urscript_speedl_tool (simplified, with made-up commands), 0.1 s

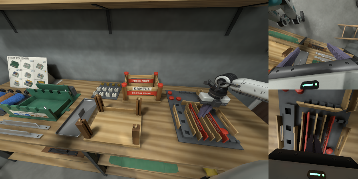R 428 476 360, 0 100 -1, 99 0 -12, 5. L -464 229 77, 0 100 0, -94 0 -34, 128. Base. Camera 527, 0 60 80, 100 0 0

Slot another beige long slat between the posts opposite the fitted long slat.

right: speedl(in_tool([0.000, 0.000, -0.079, 0.00, 0.00, 0.00]), a=5)
right: rq_move(255)
left: speedl(in_tool([0.000, 0.000, 0.000, 0.00, 0.00, 0.00]), a=5)
left: rq_move(0)
set_base([0.000, 0.000, 0.00])
